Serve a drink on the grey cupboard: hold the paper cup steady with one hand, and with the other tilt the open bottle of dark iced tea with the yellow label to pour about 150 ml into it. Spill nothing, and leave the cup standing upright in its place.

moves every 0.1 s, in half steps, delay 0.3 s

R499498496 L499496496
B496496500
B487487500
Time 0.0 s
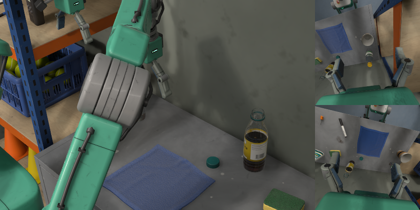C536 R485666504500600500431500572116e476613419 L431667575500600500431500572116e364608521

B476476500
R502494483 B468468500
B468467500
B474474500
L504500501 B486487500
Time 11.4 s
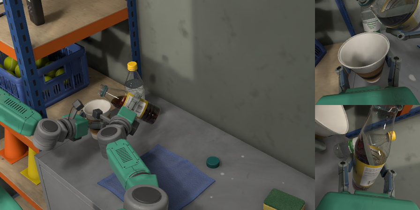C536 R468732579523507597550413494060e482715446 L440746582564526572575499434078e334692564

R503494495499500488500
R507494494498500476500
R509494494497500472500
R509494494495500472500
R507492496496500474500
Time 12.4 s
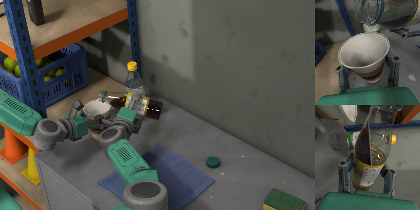C536 R470731579524503597525403497060e482711446 L440746581564526572575499434078e334692564

R501486496500500492500
R501488496
R499492496499500496500
R499492496
R499492496
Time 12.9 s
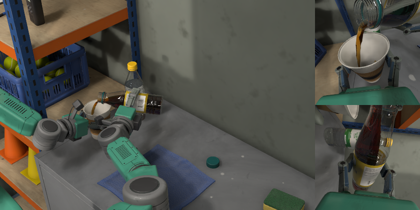C536 R470729579525502597513401498060e483708447 L440746582564526572575499434078e334692564

R499492496501500498500
R499490494501500496500
hold
R499492496500500498500
R499492496500500498500
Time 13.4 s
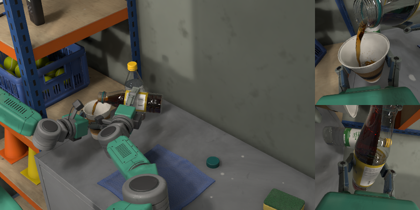C536 R470728579525501597510401499060e483707447 L440746582564526572575499434078e334692564

hold
R499494496500500498500
hold
hold
hold
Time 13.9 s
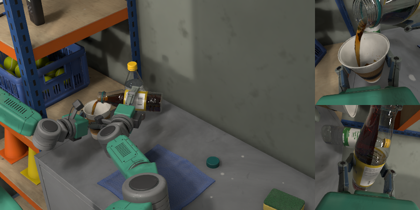C536 R470727579525501597508400499060e483706447 L440746582564526572575499434078e334692564

hold
R501492494
R499490494501500498500
R499490496501500496500
R499492496
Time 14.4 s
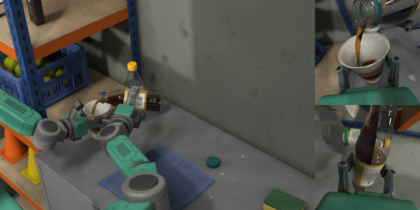C536 R470727579525501597507400499060e483706447 L440746582564526572575499434078e334692564

R501492496500500498500
R501494496500500498500
hold
hold
hold
